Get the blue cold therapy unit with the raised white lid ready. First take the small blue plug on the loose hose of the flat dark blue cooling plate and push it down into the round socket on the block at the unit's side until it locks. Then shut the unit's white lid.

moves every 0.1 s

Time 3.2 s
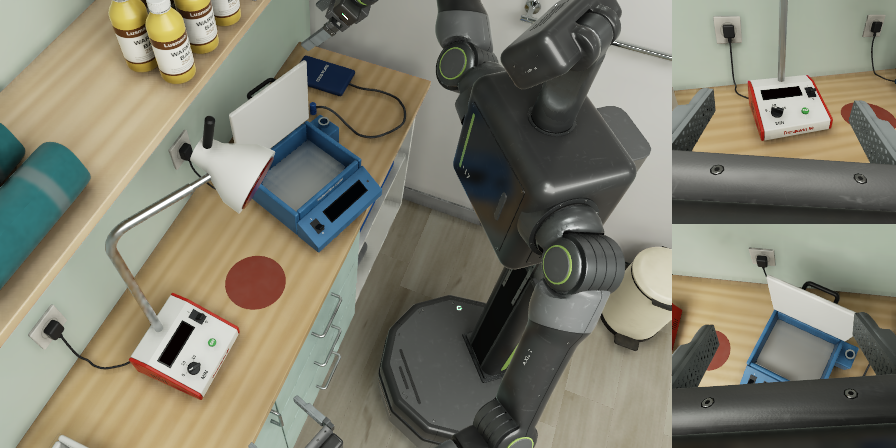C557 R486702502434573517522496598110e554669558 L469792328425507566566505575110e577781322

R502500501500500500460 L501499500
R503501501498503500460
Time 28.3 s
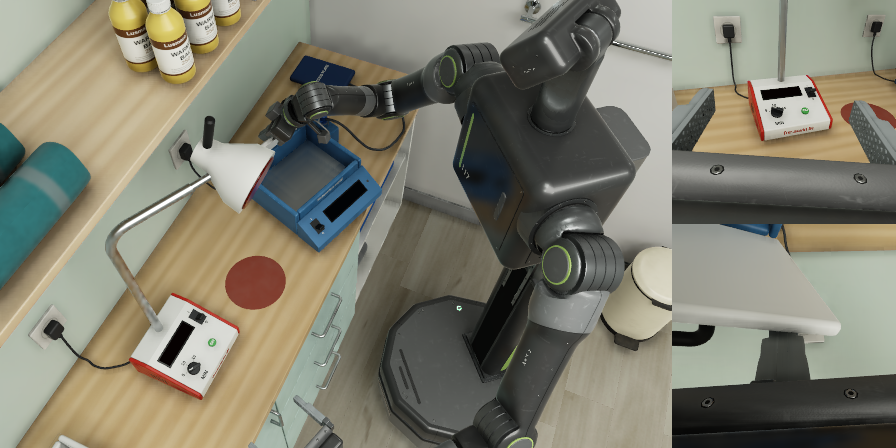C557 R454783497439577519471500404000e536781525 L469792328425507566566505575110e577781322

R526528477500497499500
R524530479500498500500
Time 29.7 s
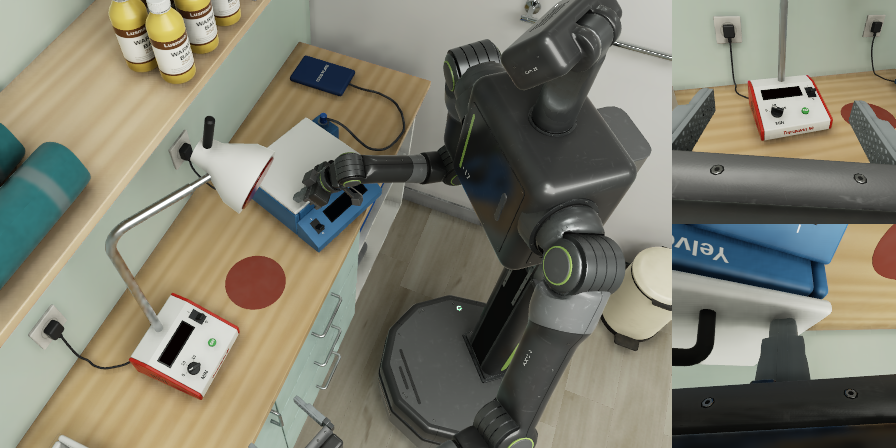C557 R472823481438577516476500403000e575798491 L469792328425507566566505575110e577781322

R501502501
R501503501
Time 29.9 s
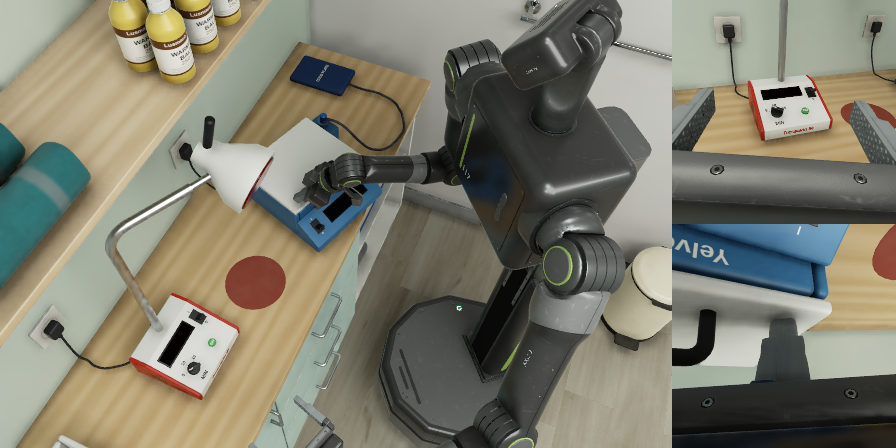C557 R472823481438577516476500403000e575798491 L469792328425507566566505575110e577781322

hold
R501503501
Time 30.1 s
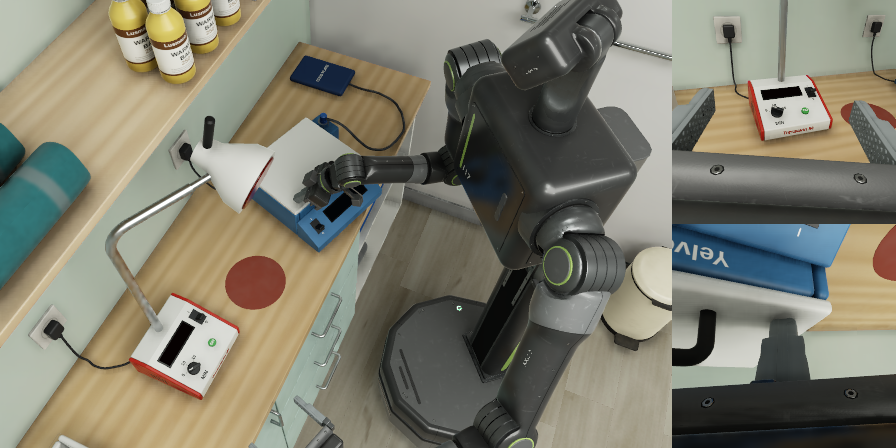C557 R472823481437576516476500403000e575798491 L469792328425507566566505575110e577781322

hold
R501505501
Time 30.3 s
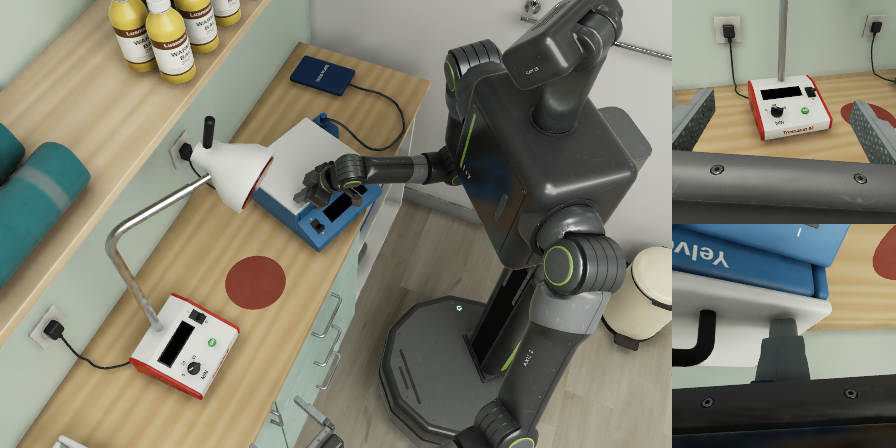C557 R472823481437576516476500403000e576798491 L469792328425507566566505575110e577781322

hold
hold
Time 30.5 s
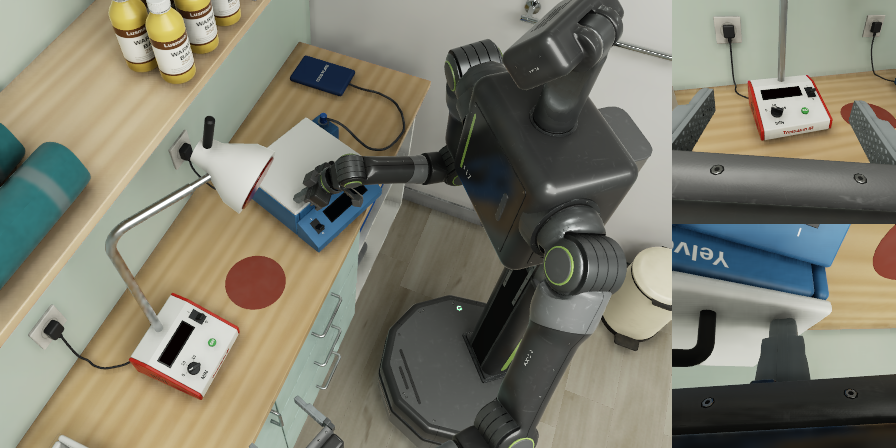C557 R472823481437576516476500403000e576798491 L469792328425507566566505575110e577781322

R503497500
R505488498500500499540
